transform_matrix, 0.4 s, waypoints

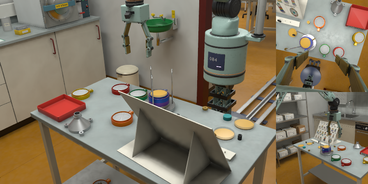R 796 -105 274, 1 1 -100, 8 -100 -1, 124. Base. Camera 1877 890 756, -66 -62 -44, -66 75 -6
matrix: 0.997 0.080 0.012 0.796 0.079 -0.997 0.014 -0.105 0.013 -0.013 -1.000 0.274; gripper: 0.124
base: 0.000 0.000 0.000

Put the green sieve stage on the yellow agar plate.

matrix: 0.998 0.055 0.001 0.792 0.055 -0.998 0.001 -0.130 0.001 -0.001 -1.000 0.115; gripper: 0.127
